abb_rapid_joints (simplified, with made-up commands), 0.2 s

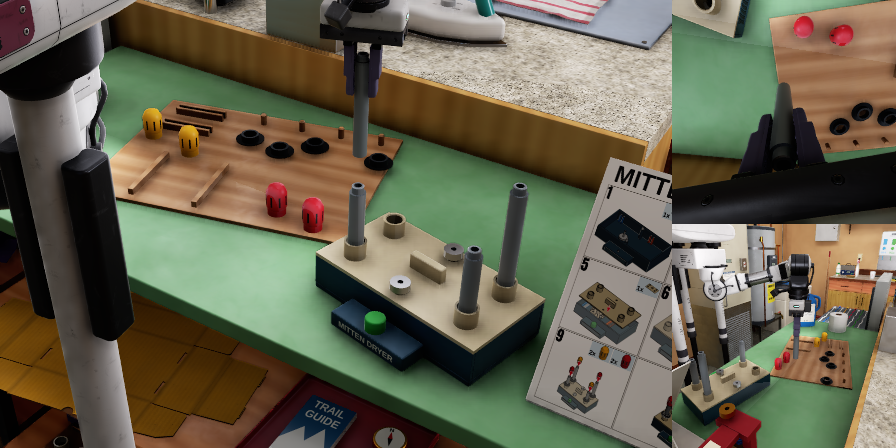R joints -35 102 80 102 76 97 97, 710 -146 202, 1 0 -100, -24 97 0, 20. Torso joints 612. Base. Camera -363 -627 768, 75 36 -56, 45 -90 2
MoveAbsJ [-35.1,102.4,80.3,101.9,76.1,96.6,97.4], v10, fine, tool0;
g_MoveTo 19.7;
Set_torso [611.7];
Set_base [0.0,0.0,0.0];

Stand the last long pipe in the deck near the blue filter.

MoveAbsJ [-32.2,103.9,78.9,106.3,73.5,96.3,89.6], v300, fine, tool0;
g_MoveTo 0.0;
Set_base [-0.1,0.0,0.0];
